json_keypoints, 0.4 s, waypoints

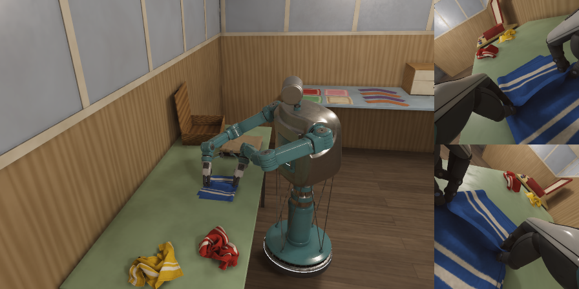R 610 -76 16, 1 0 -100, 50 86 0, 0, tips 16 32 124, 21 47 125, 4 48 126. L 472 1 25, 21 -12 -97, -50 -87 0, 0, tips 16 -37 125, 17 -51 126, 6 -45 63. Base. Camera 1053 1473 1040, -28 -86 -43, -94 33 -3
{"right": {"points": [609.7, -76.0, 136.0, 605.3, -84.5, 16.0, 615.5, -67.1, 16.1], "thumb": [15.6, 32.3, 124.3], "index": [21.5, 47.4, 124.7], "middle": [4.3, 47.7, 125.5]}, "left": {"points": [446.9, 15.4, 141.1, 466.9, -7.9, 24.6, 476.9, 9.4, 24.6], "thumb": [15.6, -37.4, 124.5], "index": [16.6, -51.2, 125.6], "middle": [6.2, -44.7, 63.1]}, "base": [0.0, 0.0, 0.000]}

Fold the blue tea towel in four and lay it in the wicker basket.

{"right": {"points": [610.5, -76.0, 140.0, 605.4, -84.4, 20.0, 615.5, -67.1, 20.0], "thumb": [20.3, 72.0, 105.1], "index": [17.1, 22.3, 110.7], "middle": [5.5, 34.3, 117.9]}, "left": {"points": [447.4, 15.1, 147.2, 466.9, -7.9, 30.6, 476.9, 9.4, 30.6], "thumb": [20.3, -76.0, 103.8], "index": [25.8, -12.1, 100.6]}, "base": [0.1, 0.3, 0.000]}
